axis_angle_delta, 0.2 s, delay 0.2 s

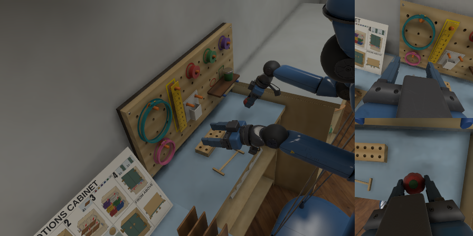R 501 -221 136, 43 12 -89, 25 -97 -1, 53. L 433 257 355, 96 13 -24, 13 -99 0, 69. Base. Camera 37 819 1016, 53 -56 -64, -80 -57 -17

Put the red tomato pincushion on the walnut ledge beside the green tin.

right position: 5.4 3.4 11.2; rotation: 0.24 -0.92 -0.30 0.9; gripper: 4.8
left position: 0.0 0.0 0.0
base: 0.0 0.0 0.0
